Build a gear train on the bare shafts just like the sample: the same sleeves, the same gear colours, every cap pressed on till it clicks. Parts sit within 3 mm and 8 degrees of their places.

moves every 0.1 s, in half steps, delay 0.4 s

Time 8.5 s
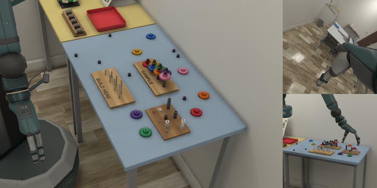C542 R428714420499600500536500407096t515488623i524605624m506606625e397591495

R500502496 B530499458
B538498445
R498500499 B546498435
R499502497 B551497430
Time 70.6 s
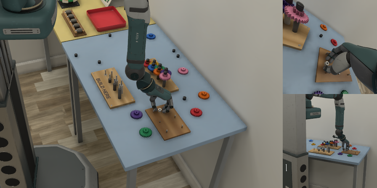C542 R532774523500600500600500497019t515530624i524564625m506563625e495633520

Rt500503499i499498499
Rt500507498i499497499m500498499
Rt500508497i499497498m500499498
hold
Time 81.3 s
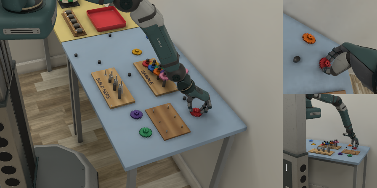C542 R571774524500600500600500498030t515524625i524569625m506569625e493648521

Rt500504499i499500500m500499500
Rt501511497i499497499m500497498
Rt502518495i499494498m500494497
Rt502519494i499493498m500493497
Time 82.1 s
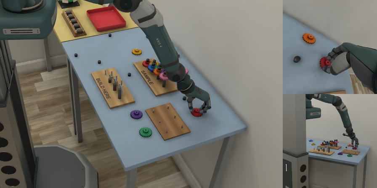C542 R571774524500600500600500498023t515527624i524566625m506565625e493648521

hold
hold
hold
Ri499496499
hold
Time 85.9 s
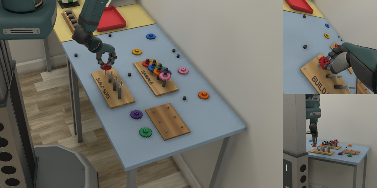C542 R471761577501600500578499563013t516537622i524568625m506561624e476626576

R502500501
R502500501500500500500
R500500500
hold
hold
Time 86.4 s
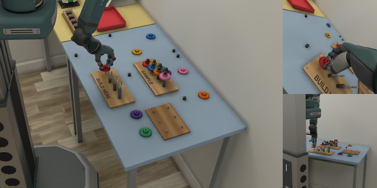C542 R470762577500600500578500562013t516537622i524568625m506561624e476628576

R501500498
R504500497500502500500
R504502497
R503504499
R501506498
R501510498
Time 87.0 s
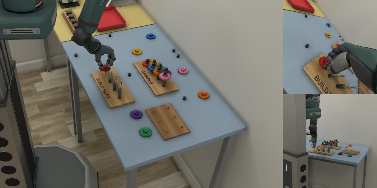C542 R470763577500600500578500562013t516537622i524568625m506561624e476628576

R498516499
R498520499
R500522500
R500520500
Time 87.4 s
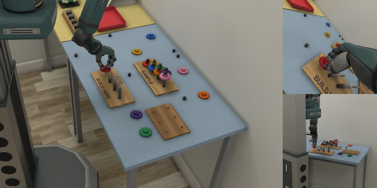C542 R471763576500600500579500562013t516537622i524568625m506561624e476629576

R500520500
R500516500
R500512500
hold
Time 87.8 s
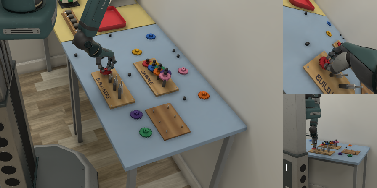C542 R471767576500600500579500562013t516537622i524567625m506561624e476632576

R500504500
hold
hold
hold
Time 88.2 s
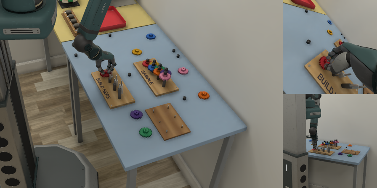C542 R471770576500600500579500562013t515536622i524567625m506561624e476636576

R500500500t501504499i499497499
Rt500501500i500499500
Rt500498500i500502500m500502500
R500500500t500497500i500504500m500504500
R500492500i500503500
R502480501t500498500
R505464507t500497500i500499500m500503500
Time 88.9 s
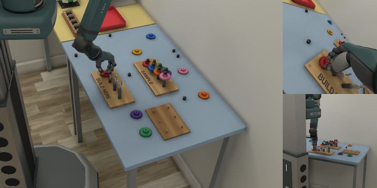C542 R471771576500600500579500562014t515536623i524568625m506561624e476636576

R512454516500498500500t500494501i500498500m500503501
R529458534500496500500t500494501m500503501
R544468553500496500500t500494501m500502501
R559486573500494500500t500496501
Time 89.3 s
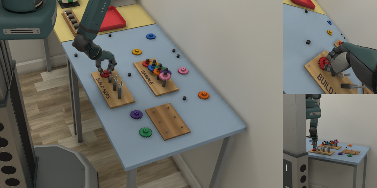C542 R471769576500600500579500562020t515533623i524571625m506565624e476634576

R567498586500494500500
R569506592500494500500m500501500
R569506594500494500500
R567506595500494500500
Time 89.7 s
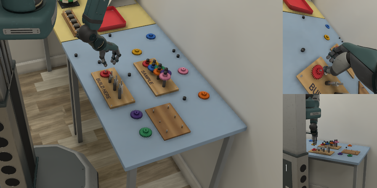C542 R476761583500600500577500563027t515527623i524569625m506568625e475623577

R564506596501494498500
R557508592501494498500
R553512588500494500500
R542512570500496500500
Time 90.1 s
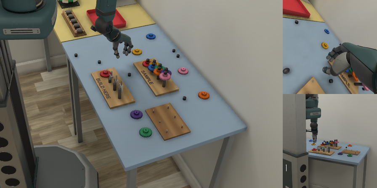C542 R490761601500600500574500567030t515524624i524569625m506569625e472620580

R528514549501496498500
R515512526
R506510510
R501506503
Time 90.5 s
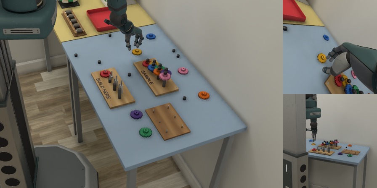C542 R503763621500600500571500570030t515524624i524569625m506569625e470625583

hold
hold
hold
hold
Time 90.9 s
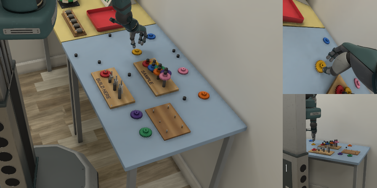C542 R507766628500600500570500571030t515524624i524569625m506569625e469630584

R500510500
R500522500
R501532498
R499532497
R500524500
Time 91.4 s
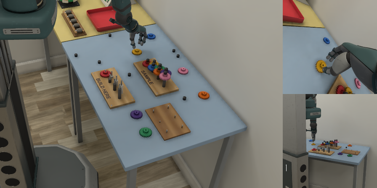C542 R507766628500600500570500571030t515524624i524569625m506569625e469630584

R500516500
hold
hold
hold
